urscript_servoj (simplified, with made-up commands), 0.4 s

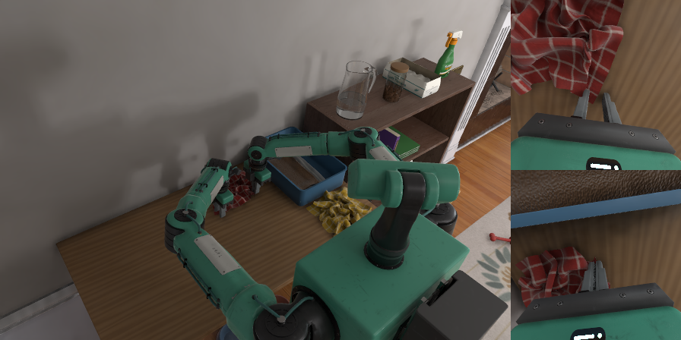R joints 82 29 -101 68 89 -73 -51, 718 -218 13, 1 1 -100, -100 0 -1, 2. L joints 82 0 -102 52 91 -75 -38, 708 -39 13, 1 0 -100, -100 1 -1, 26. Torso joints 657. Base. Camera -177 554 1158, 57 -49 -66, -62 -78 4
right: servoj([1.4389, 0.5129, -1.7596, 1.1835, 1.5595, -1.2769, -0.8926])
right: rq_move(251)
left: servoj([1.4326, 0.0049, -1.7885, 0.9006, 1.5871, -1.3034, -0.6668])
left: rq_move(196)
set_torso([0.657])
set_base([0.000, 0.000, 0.0000])

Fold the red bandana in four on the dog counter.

right: servoj([1.4353, 0.5097, -1.7608, 1.1760, 1.5608, -1.2774, -0.8965])
right: rq_move(241)
left: servoj([1.4236, -0.0105, -1.7849, 0.8583, 1.5928, -1.3093, -0.6943])
left: rq_move(216)
